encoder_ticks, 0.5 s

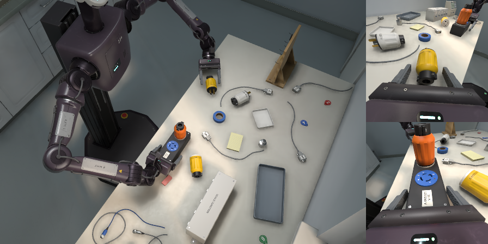R joints 45 75 -73 96 -31 42 -145, 453 -216 26, 15 88 -46, 99 -17 1, 100. L joints 32 76 -62 96 -19 35 -133, 496 248 25, 38 -82 -43, -90 -43 1, 82. Torso joints 677. Base. Camera 744 -806 1363, -19 49 -85, 93 36 0
2557,2897,1213,3145,1692,2521,399,100,2412,2913,1341,3138,1832,2449,537,82,677,0,0,2048

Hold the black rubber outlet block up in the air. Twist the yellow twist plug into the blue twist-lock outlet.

2556,2898,1216,3146,1692,2523,410,53,2413,2916,1342,3143,1832,2443,532,42,677,0,0,2048
